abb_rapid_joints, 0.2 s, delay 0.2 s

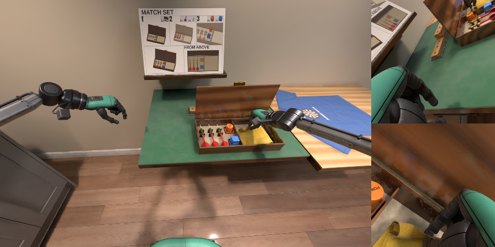R joints 64 65 -77 92 43 -33 45, 598 -330 38, 20 2 -98, 98 6 20, 0, tips 14 36 125, 17 50 125, 6 45 62, -10 43 56, -22 42 50. L joints 65 67 -64 87 120 -51 -56, 551 274 132, 13 -22 -97, -52 82 -26, 10, tips 15 -29 124, 15 -65 126, 7 -43 74, -10 -40 66, -21 -39 60. Torso joints 275. Base. Head 0 39. Camera 126 -1 513, 72 0 -69, -1 -100 0
T_ROB_R: MoveAbsJ [63.6,65.3,-77.0,92.4,43.1,-33.2,44.9], vmax, fine, tool0;
T_ROB_R: g_MoveTo 0.0;
T_ROB_R: Set_thumb [13.7,35.8,124.8];
T_ROB_R: Set_index [17.2,50.2,125.3];
T_ROB_R: Set_middle [6.4,44.7,62.5];
T_ROB_R: Set_ring [-10.0,43.3,55.6];
T_ROB_R: Set_little [-21.9,41.8,50.4];
T_ROB_L: MoveAbsJ [64.6,67.0,-63.5,86.7,119.9,-51.3,-56.4], vmax, fine, tool0;
T_ROB_L: g_MoveTo 10.3;
T_ROB_L: Set_thumb [15.4,-28.6,124.2];
T_ROB_L: Set_index [15.1,-64.6,125.6];
T_ROB_L: Set_middle [6.6,-43.4,73.7];
T_ROB_L: Set_ring [-9.8,-39.9,66.2];
T_ROB_L: Set_little [-21.1,-38.7,59.9];
Set_torso [274.5];
Set_base [0.0,0.0,0.0];
Set_head [-0.4,38.6];

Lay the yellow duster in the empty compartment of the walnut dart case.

T_ROB_R: MoveAbsJ [62.7,64.4,-77.2,91.0,38.9,-30.7,48.2], vmax, fine, tool0;
T_ROB_R: Set_thumb [17.4,59.7,115.3];
T_ROB_R: Set_index [20.8,29.2,114.8];
T_ROB_R: Set_middle [6.3,44.7,62.4];
T_ROB_R: Set_ring [-10.1,43.6,55.4];
T_ROB_R: Set_little [-21.5,41.8,50.4];
T_ROB_L: MoveAbsJ [64.5,67.0,-63.5,86.7,119.9,-51.3,-56.5], vmax, fine, tool0;
T_ROB_L: g_MoveTo 10.1;
T_ROB_L: Set_thumb [15.3,-28.8,124.2];
T_ROB_L: Set_index [15.0,-64.3,125.6];
T_ROB_L: Set_middle [6.5,-43.6,73.5];
T_ROB_L: Set_ring [-9.9,-40.8,65.8];
T_ROB_L: Set_little [-20.8,-38.6,59.9];
Set_base [0.0,0.1,0.0];
